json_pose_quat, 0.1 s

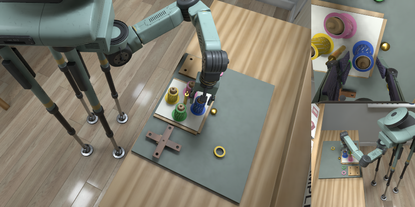R 590 -203 977, -1 0 -100, 97 -25 0, 58. Base. Camera 419 -686 1819, -2 48 -88, 100 3 0
{"arm": {"position": [0.590, -0.203, 0.977], "rotation": [0.001, -0.792, -0.611, 0.002], "gripper": 0.058}, "base": [0.000, 0.000, 0.000]}

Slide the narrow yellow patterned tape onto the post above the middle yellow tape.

{"arm": {"position": [0.590, -0.203, 0.984], "rotation": [0.001, -0.792, -0.611, 0.003]}}
